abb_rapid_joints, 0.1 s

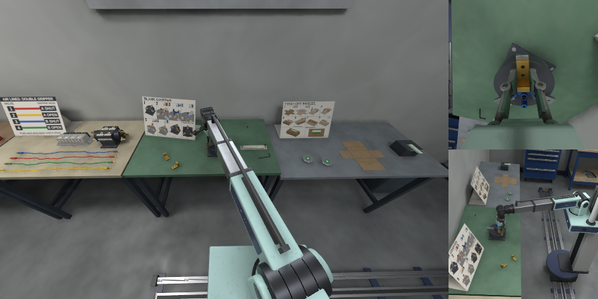R joints -19 91 156 156 0 -91 79, 778 255 104, 0 0 -100, 86 50 0, 22. Torso joints 691. Base. Head -1 47. Camera 35 169 821, 68 -1 -73, -2 -100 0
MoveAbsJ [-19.3,90.8,155.8,156.1,-0.1,-91.0,79.2], vmax, fine, tool0;
g_MoveTo 21.6;
Set_torso [691.4];
Set_base [0.0,0.0,0.0];
Set_head [-0.9,46.8];

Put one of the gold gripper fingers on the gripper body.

MoveAbsJ [-19.3,90.5,155.7,156.0,-0.2,-90.6,79.2], vmax, fine, tool0;
g_MoveTo 12.8;
Set_base [0.0,-0.1,0.0];
Set_head [-0.8,46.8];
